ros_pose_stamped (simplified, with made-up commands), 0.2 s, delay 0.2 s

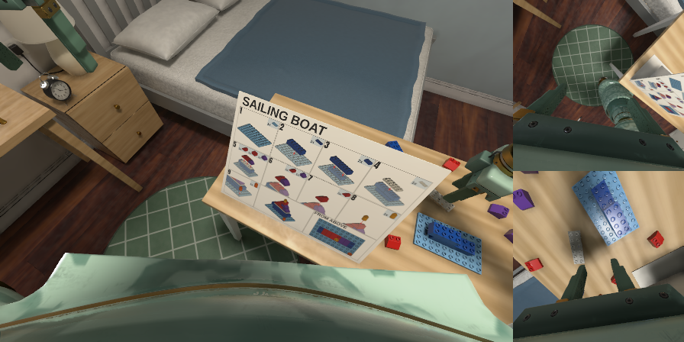R 355 -473 117, -1 0 -100, -71 70 1, 45. L 420 328 380, 0 0 -100, 0 -100 0, 110. Base. Camera 153 3 564, 46 2 -89, 5 -100 0
right_pose: {position: {x: 0.3549, y: -0.4728, z: 0.1167}, orientation: {x: 0.387, y: -0.922, z: -0.003, w: 0.006}}
right_gripper: {position: 0.0446}
left_pose: {position: {x: 0.4198, y: 0.3275, z: 0.3798}, orientation: {x: 1.000, y: -0.001, z: -0.001, w: 0.002}}
left_gripper: {position: 0.1100}
base: {forward: 0.0000, left: 0.0000, turn_left: 0.000}

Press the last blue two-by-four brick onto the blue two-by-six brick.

right_pose: {position: {x: 0.4705, y: -0.4547, z: 0.0913}, orientation: {x: 0.188, y: -0.982, z: -0.001, w: 0.006}}
left_pose: {position: {x: 0.4195, y: 0.3276, z: 0.3800}, orientation: {x: 1.000, y: -0.001, z: 0.000, w: 0.003}}
base: {forward: 0.0000, left: 0.0001, turn_left: 0.000}
